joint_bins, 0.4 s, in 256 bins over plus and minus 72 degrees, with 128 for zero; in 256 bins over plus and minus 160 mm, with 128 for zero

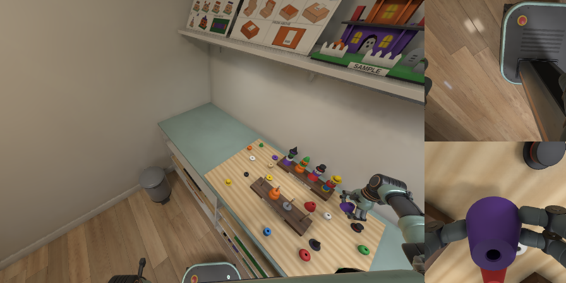R joints 7 54 49 57 -74 159, 353 -683 876, -1 1 -100, -98 21 1, 42, tips 0 -32 130, 12 27 131, -12 28 130. L joints -51 4 121 2 -70 92, 125 249 805, 0 0 -100, -1 -100 0, 126, tips 0 75 145, 12 -74 147, -12 -74 147. Torso joints 850. Base. Camera 132 -6 1614, 70 -4 -71, -5 -100 0

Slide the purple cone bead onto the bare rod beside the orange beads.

117 137 144 138 126 137 55 128 128 128 128 128 128 128 128 128 128 128 128 128 128 128 255 128 128 128 128 128 128 128 128 128 128 128 128 128
